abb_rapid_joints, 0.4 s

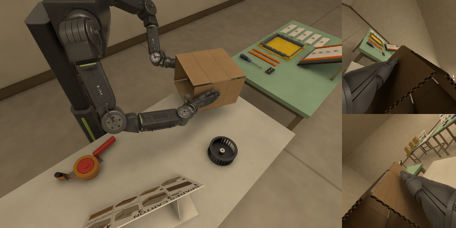R joints 9 33 -20 82 130 -32 -6, 548 -169 239, 15 99 -3, 98 -16 -8, 25, tips 46 87 62, 22 121 81, 4 128 87, -15 121 82, -34 104 70. L joints 58 31 -117 98 -52 -66 -142, 511 17 226, 51 -86 -3, -86 -51 8, 24, tips 47 -87 63, 22 -120 83, 3 -128 87, -15 -122 82, -33 -103 72. Torso joints 921. Base. Camera 291 -827 893, 10 62 -78, 99 -12 4
T_ROB_R: MoveAbsJ [9.3,33.1,-19.6,82.1,129.9,-32.4,-6.5], vmax, fine, tool0;
T_ROB_R: g_MoveTo 24.6;
T_ROB_R: Set_thumb [46.4,87.1,62.0];
T_ROB_R: Set_index [22.5,120.6,81.4];
T_ROB_R: Set_middle [3.7,128.1,86.7];
T_ROB_R: Set_ring [-14.7,121.1,82.5];
T_ROB_R: Set_little [-33.6,104.4,70.3];
T_ROB_L: MoveAbsJ [58.2,31.4,-116.7,98.1,-52.0,-66.4,-142.0], vmax, fine, tool0;
T_ROB_L: g_MoveTo 24.0;
T_ROB_L: Set_thumb [47.0,-87.1,62.7];
T_ROB_L: Set_index [22.3,-119.8,82.5];
T_ROB_L: Set_middle [3.5,-127.5,86.9];
T_ROB_L: Set_ring [-14.8,-121.6,81.7];
T_ROB_L: Set_little [-33.3,-103.0,71.5];
Set_torso [921.4];
Set_base [0.0,0.0,0.0];

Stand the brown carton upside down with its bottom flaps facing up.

T_ROB_R: MoveAbsJ [12.7,50.5,-30.8,88.1,126.4,-33.2,18.5], vmax, fine, tool0;
T_ROB_R: g_MoveTo 10.3;
T_ROB_R: Set_thumb [46.4,87.2,61.9];
T_ROB_R: Set_index [22.5,120.0,80.9];
T_ROB_R: Set_middle [3.7,121.2,93.5];
T_ROB_R: Set_ring [-14.5,119.3,83.9];
T_ROB_R: Set_little [-34.0,103.7,70.6];
T_ROB_L: MoveAbsJ [56.4,27.7,-112.1,109.5,-31.4,-69.1,-150.2], vmax, fine, tool0;
T_ROB_L: g_MoveTo 10.5;
T_ROB_L: Set_thumb [47.0,-87.2,62.7];
T_ROB_L: Set_index [22.3,-121.2,79.9];
T_ROB_L: Set_middle [4.5,-119.9,94.7];
T_ROB_L: Set_ring [-14.9,-121.8,81.5];
Set_base [0.0,-0.1,0.0];
